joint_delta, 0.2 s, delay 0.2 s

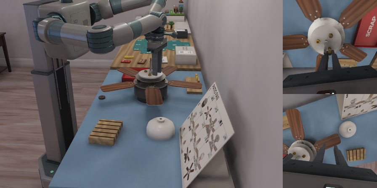R joints 93 27 -86 99 -87 94 81, 605 -98 258, 0 0 -100, -16 -99 -1, 35. L joints 107 31 -112 124 -97 76 -63, 532 138 206, 19 9 -98, -42 91 0, 14. Torso joints 714. Base. Camera 994 -1384 771, -31 85 -43, 94 34 -1

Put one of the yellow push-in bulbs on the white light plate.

R500500500499500500500500 L489498495499486496506486 B500500500
